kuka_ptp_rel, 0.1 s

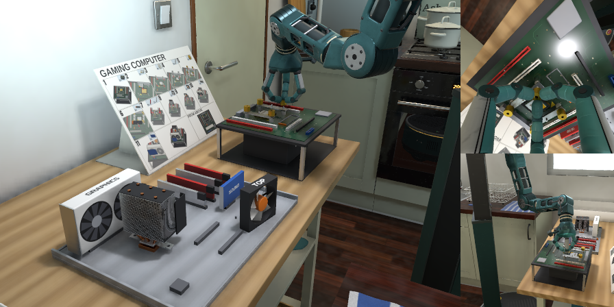R joints 56 12 95 -29 -79 -135, 272 -373 145, 0 0 -100, 22 98 0, 12, tips 0 -14 137, 12 7 137, -13 8 136. Torso joints 824. Base. Camera 431 759 488, 0 -91 -41, -100 0 0

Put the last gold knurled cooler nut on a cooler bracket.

PTP_REL {A1 -0.11, A2 -0.18, A3 -0.30, A4 -0.10, A5 0.37, A6 0.33}
GRIP(0.0)
